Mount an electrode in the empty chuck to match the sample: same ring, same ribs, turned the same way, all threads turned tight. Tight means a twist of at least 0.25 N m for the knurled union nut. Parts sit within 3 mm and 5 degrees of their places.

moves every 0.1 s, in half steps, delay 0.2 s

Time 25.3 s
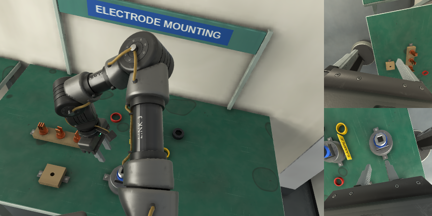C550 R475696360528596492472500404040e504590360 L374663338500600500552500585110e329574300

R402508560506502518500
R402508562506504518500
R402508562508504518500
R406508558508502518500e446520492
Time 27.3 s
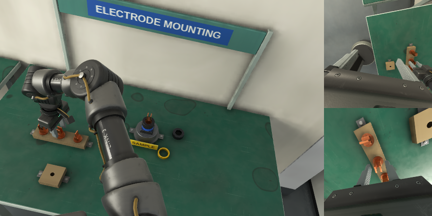C550 R430714387500600500466500406040e478615359 L374663338500600500552500585110e329574301

R500512500
hold
hold
R500498500500500500460
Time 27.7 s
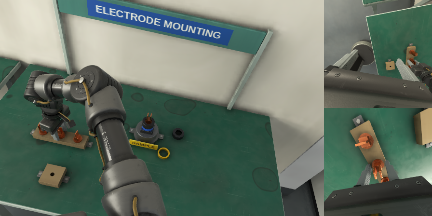C550 R430717387500600500466500406040e477617359 L374663338500600500552500585110e329574300

hold
hold
hold
hold
hold
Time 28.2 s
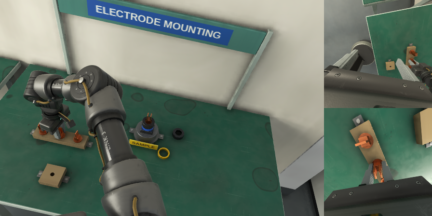C550 R431717387500600500466500406019e477617359 L374663338500600500552500585110e329574300

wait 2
R500476500
R502448498
R512424494500494500500
R522416486500484500500
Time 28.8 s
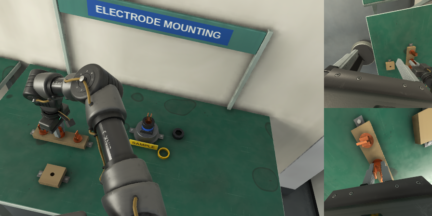C550 R430712387500600500466500406018e479613359 L374663338500600500552500585110e329574300

R536418478500474500500
R546432472500466500500
R552450468498462500500e556440500
R552468468498460498500
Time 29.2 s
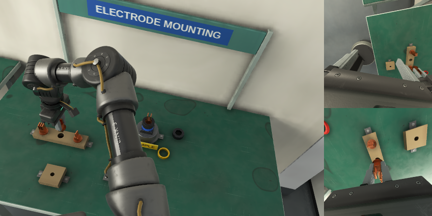C550 R437696383500600501483501401018e489599360 L374663338500600500552500585110e329574300

R552482468498460498500
R550492468500462500500
R550494468500462500500
R552496466498462500500
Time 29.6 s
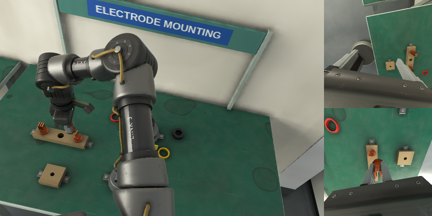C550 R448691376500600501512501401018e500591360 L374663338500600500552500585110e329574300

R552496468498462500500
R552496468500462500500
R550494468500462500500e540478492
R550494468500462500500
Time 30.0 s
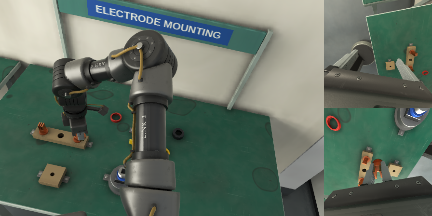C550 R459691369500600500540500408018e511588359 L374663338500600500552500585110e329574301

R550494468500462500500
R550496468500462500500e552506496
R550496468500462498500e552508496
R550496470500462498500
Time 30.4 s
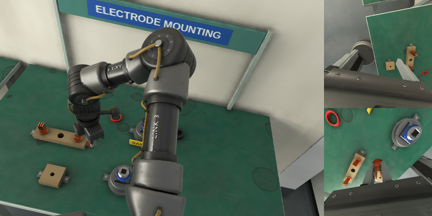C550 R470690362500600500564501423018e521585358 L374663338500600500552500585110e329574301

R550494470500462500500
R550494468498462500500e556506490
R550498466498462500500e558518492
R552502468500462500500e554516490
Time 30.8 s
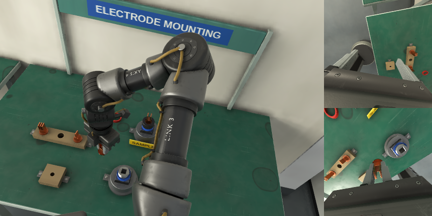C550 R481689356500600500583500445018e533586356 L374663338500600500552500585110e329574300

R550506470500462500500
R550512470500462498500
R544516470500466498500
R538514474500472500500
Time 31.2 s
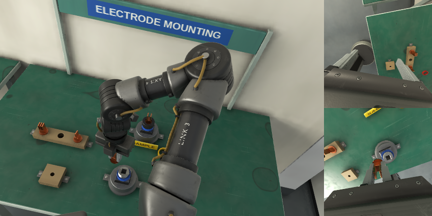C550 R492691349500600500596500471018e544589354 L375663338500600500552500585110e329574301

R524508486500484500500
hold
hold
hold
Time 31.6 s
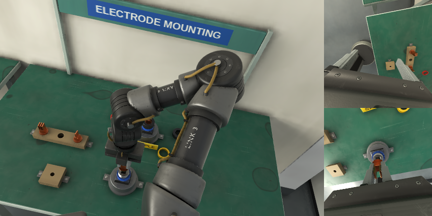C550 R497693346500600500599500484018e549591353 L375663338500600500552500585110e329574301

R498498498500500500500
hold
R500502498
R500506500
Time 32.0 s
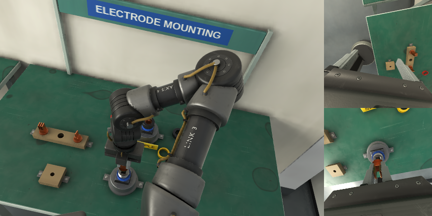C550 R497693346500600500599500484018e549591353 L374663338500600500552500585110e329574301

R500512500500498500500
R500520500
R500524498e504532508
R502526498e506540508
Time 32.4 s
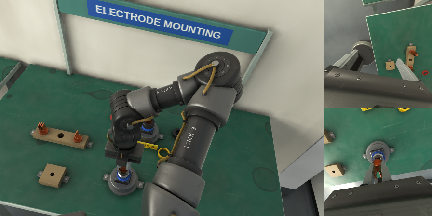C550 R497695346500600500599500485018e548594354 L374663338500600500552500585110e329574301

R502524500
R500520498
R500512498
R500508498
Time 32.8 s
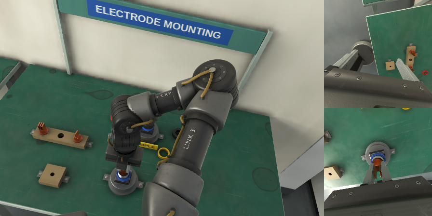C550 R497701346500600500599500485018e549600355 L375663338500600500552500585110e329574300

hold
R500506498
hold
hold
R500506498500500500522
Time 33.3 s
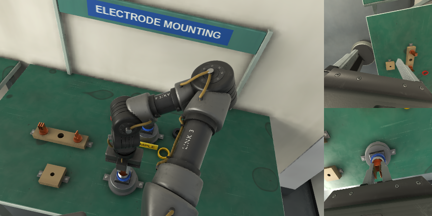C550 R497701346500600500599500485018e548601355 L374663338500600500552500585110e329574301

hold
hold
hold
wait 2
R500486500
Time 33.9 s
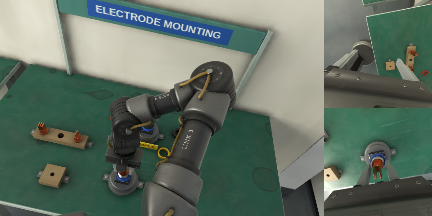C550 R497702346500600500599500485040e548602356 L375663338500600500552500585110e329574300

R500464500
R500440502
R502420502
R512424510500494500500
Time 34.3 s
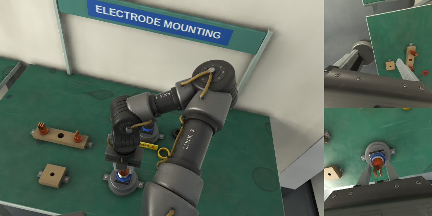C550 R497697346500600500599500485040e550596354 L374663338500600500552500585110e329574300

R528444528500484500500
R544472546500474500530e550490468
R556498560500468500500e550508472
R564518568500464500500e544524478
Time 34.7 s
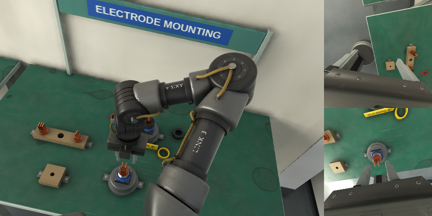C550 R501683350500600501600500493040e558589347 L374663338500600500552500585110e329574300

R566528570500462500500
R566532568500462498500
R564534568502462498500
R564536568502462500500
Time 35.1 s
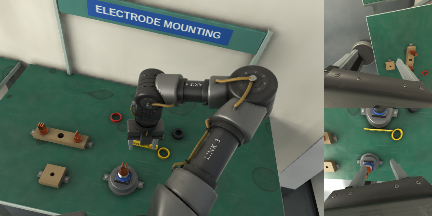C550 R514687364499600500598501519070e567595343 L375663338500600500552500585110e329574300

R566536570502462500500
R566536570502462498500e508530502
R566536570502462498500e500532508
R564536568502464500500e498538510
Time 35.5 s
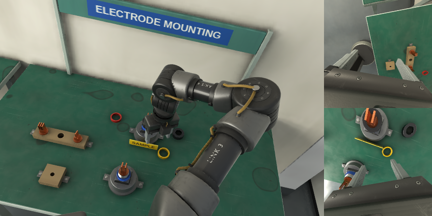C550 R528694379499600500589501546070e570601342 L375663338500600500552500585110e329574300

R562542568502462500500e490540516
R560548564502464498500e484542520
R552552556502470498500e480548522
R542552548502476500500e480548520
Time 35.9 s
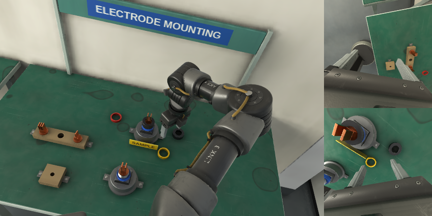C550 R542703393499600499573501569070e568609345 L375663338500600500552500585110e329574300

R530544536502480500500e482538516
R520528522502488498500
hold
R500502502500498500500
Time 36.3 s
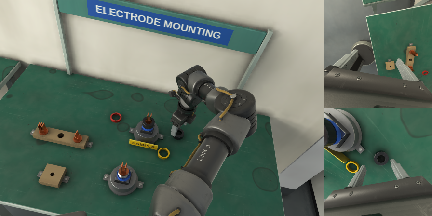C550 R551713402500600500560501580070e564617349 L375663338500600500552500585110e329574300

hold
hold
hold
R500518500
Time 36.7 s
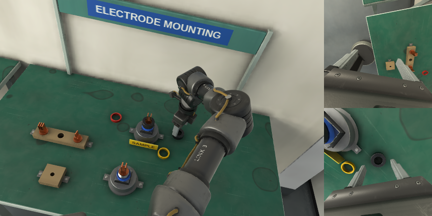C550 R551713403500600500559500581070e564617349 L374663338500600500552500585110e329574300

R500534500
R500542502
R500540502
R500534500
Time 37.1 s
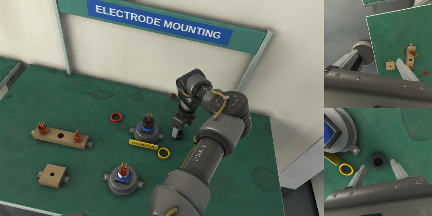C550 R551718403500600500559500581070e562621350 L374663338500600500552500585110e329574300

R500524500
R500512498
hold
hold
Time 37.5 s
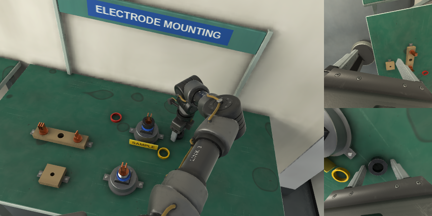C550 R551725403500600499559501581070e561624351 L375663338500600500552500585110e329574300

R500500500500500500460
R500500500500500500460
R498500500500500500460
R500498500500500500460
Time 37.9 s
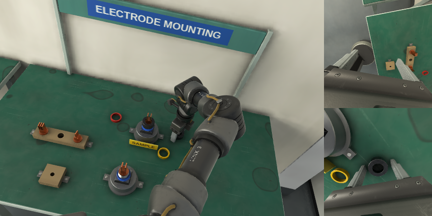C550 R551725403500600500559500581056e561624351 L375663338500600500552500585110e329574300

R500498500500500500490
R500498500500500500490
R500498500500500500490
hold
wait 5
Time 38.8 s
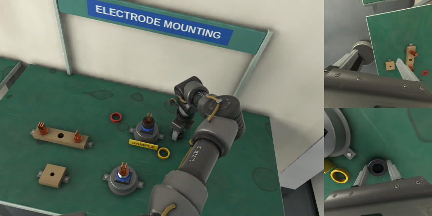C550 R551725403500600499559501581049e561624351 L375663338500600500552500585110e329574300

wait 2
R498476498
R494452494
R482436482500498500500
R470428468500494500500
R458426454500492500500
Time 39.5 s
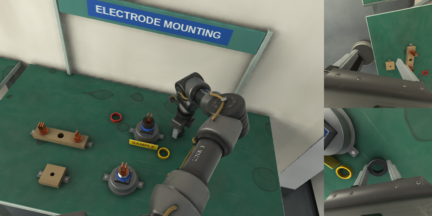C550 R549717402500600500559500581049e564619349 L375663338500600500552500585110e329574300

R448430444500490500500
R442440438498490500500
R440448434498490500500
R436452432498488500500
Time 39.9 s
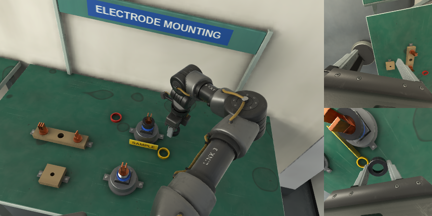C550 R539702391500600501553499585049e571611344 L375663338500600500552500585110e329574300

R434456430498488500500e500460494
R430458428498488500500e490452500
R432458426498488500500e488460502
R432460428498486500500e480470508
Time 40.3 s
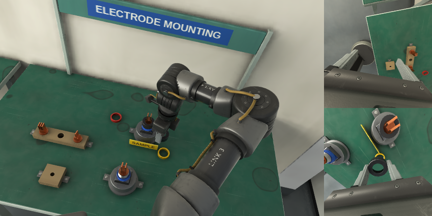C550 R525692376500600501545499589049e571603342 L375663338500600500552500585110e329574301

R432460430498486502500e470460510
R432464428498488502500e462450512
R432472426498488500500e454456518
R436492430498488500500e448476526
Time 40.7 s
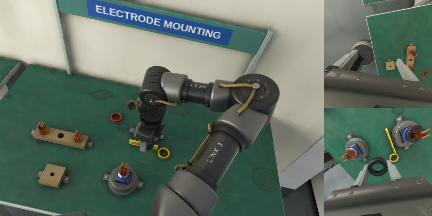C550 R511684361500600501537499593049e566594344 L375663338500600500552500585110e329574301

R442510440498490500500e448490530
R454518452498492500500
R468518464498494500500
R482510480
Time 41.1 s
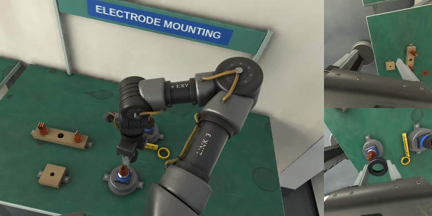C550 R499685348501600500530500595049e555591350 L374663338500600500552500585110e329574300

R494502492
hold
hold
R500500500
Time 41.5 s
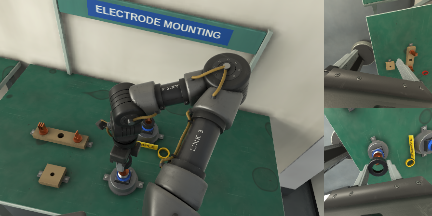C550 R497686346500600500528500596049e552592351 L375663338500600500552500585110e329574300

hold
R500500500
R500500500
hold
R500500500
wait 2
R500504500
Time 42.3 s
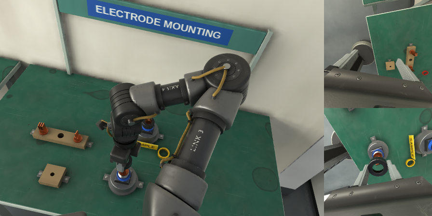C550 R497687346500600500529500596049e552592351 L374663338500600500552500585110e329574300

R500510500502500502500
R500514498
R502518498
R500524500
R500528500
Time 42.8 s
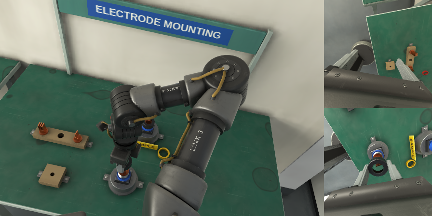C550 R497689346500600501528500596049e552595352 L375663338500600500552500585110e329574300

R500530500
R500530500
R500528500
R500528500500498500500
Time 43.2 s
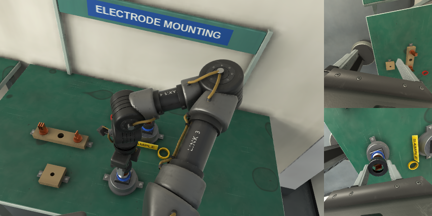C550 R497695346500600500528500596049e551600354 L374663338500600500552500585110e329574300

R500526498500490500500
R500524498500482500500e494514506
R500516500500472500500
R500510500500460500500
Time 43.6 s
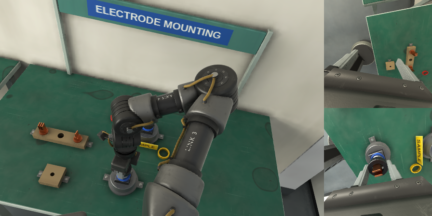C550 R497702346500600500524500597049e550604355 L374663338500600500552500585110e329574300

R500506500502432500500
R500502500502406500500
R500500500500392500500e498500498
R500500500500390498500
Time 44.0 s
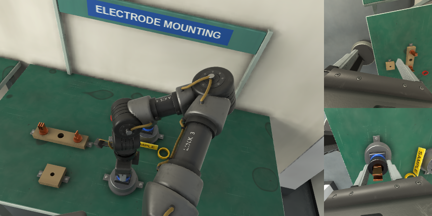C550 R497704346500600501483499599049e550607356 L374663338500600500552500585110e329574301

R500500500500390498500
R500500500500396500500e500502500
R500504500500420500500
R500506500500448500500
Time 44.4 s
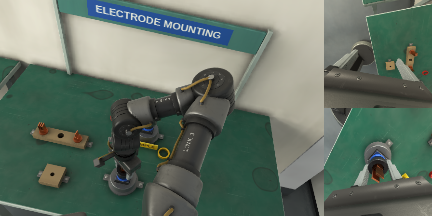C550 R497704346500600500417500556049e550607356 L374663338500600500552500585110e329574300

R500504500500476500500
hold
hold
R500502500500542502500
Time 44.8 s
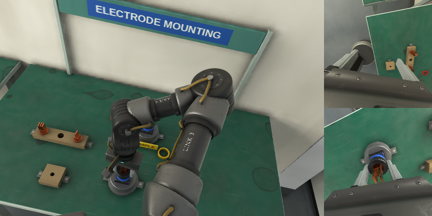C550 R497705346500600500404500528049e550607356 L374663338500600500552500585110e329574301

R500502498500588502500e500502498
R500502498500610502500
R500502498500612502500e500496500
R500502498500614502500
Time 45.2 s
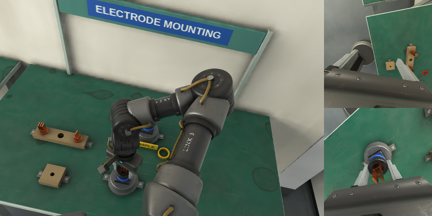C550 R497705346500600500422500563049e550607356 L374663338500600500552500585110e329574300

R500502498500614502500
R500502500500612502500
R500502500500612502500e498502498
R500502500500610500500
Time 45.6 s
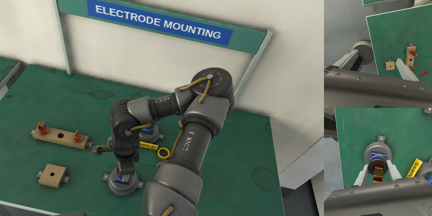C550 R497705346500600500495500600049e550607356 L374663338500600500552500585110e329574301

R500502500500612500500e496496502
R500502500500612502500
R500502500500614502500
R500502498498612502500e498502498
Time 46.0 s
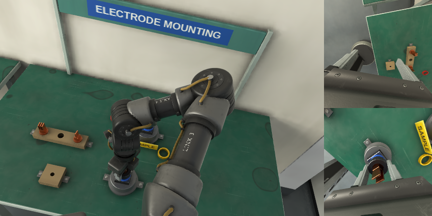C550 R497705346500600500569500572049e550606356 L374663338500600500552500585110e329574301

R500502498498610502500
R500502500498610502500
R500502500498612502500e498496500
R500502500498612502500
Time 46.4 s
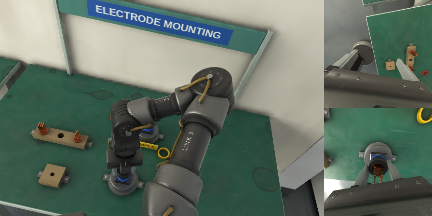C550 R497705346500600501600500498049e549607356 L374663338500600500552500585110e329574300

R500502500500612502500
R500502500500612502500
R500502500500612502500e500500498
R500502500500610502500
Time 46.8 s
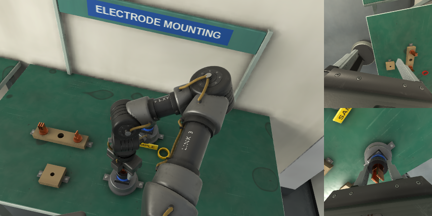C550 R497705346500600501566500425049e549606356 L374663338500600500552500585110e329574301

R500502500500610502500
R500502500500610502500e500498500
R500502500500612502500
R500502500500612502500
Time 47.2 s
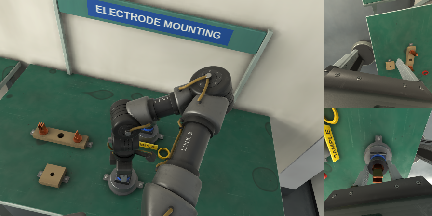C550 R497705346500600500490500401049e549605356 L374663338500600500552500585110e329574300

R500502500500604502500e500498500
R500502500500564500500
R500502498500524500500
hold
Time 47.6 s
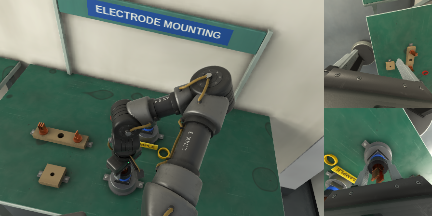C550 R497705346500600501424500435049e548605356 L374663338500600500552500585110e329574301

hold
R500502498500498500510
hold
hold
